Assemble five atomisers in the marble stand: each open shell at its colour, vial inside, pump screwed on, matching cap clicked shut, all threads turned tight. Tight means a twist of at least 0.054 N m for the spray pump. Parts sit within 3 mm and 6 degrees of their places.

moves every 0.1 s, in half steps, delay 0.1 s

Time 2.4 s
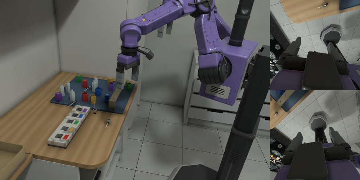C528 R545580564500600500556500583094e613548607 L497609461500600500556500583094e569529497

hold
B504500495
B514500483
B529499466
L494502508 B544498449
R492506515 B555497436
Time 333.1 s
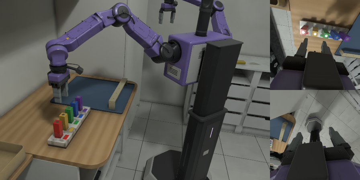C528 R560580657500600500584500554094e640550651 L425633464500600500521500598049e483549517

hold
hold
hold
hold
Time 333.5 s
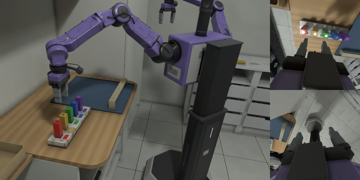C528 R560580657500600500584500554094e640550651 L425633464500600500521500598049e483549517

done
